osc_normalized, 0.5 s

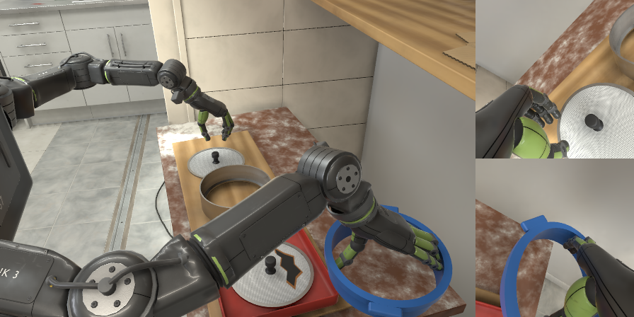R 696 -291 127, -5 0 -100, 98 -18 -5, 96, tips 13 -14 119, 21 130 107, 3 131 108, -12 132 104, -30 123 86. L 557 318 72, 0 1 -100, -98 20 0, 33, tips 15 -23 124, 21 -71 125, 4 -71 126, -12 -71 122, -28 -73 109. Base. Camera 395 -653 612, 19 82 -54, 97 -26 -5

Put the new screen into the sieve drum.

[0.000, 0.000, 0.000, 0.000, 0.000, 0.000, -1.00, 0.000, 0.000, 0.000, 0.000, 0.000, 0.000, 0.005, -0.002, 0.006, -0.006, -0.002, 0.008, -0.004, 0.007, -0.015, -0.084, -0.276, 0.000, 0.000, 0.001, -0.078, 0.30, 0.000, 0.000, 0.000, 0.000, 0.000, 0.000, 0.000, 0.000, 0.000, 0.000, 0.000, 0.000, 0.000, 0.000, 0.000, 0.000, 0.000, 0.000]
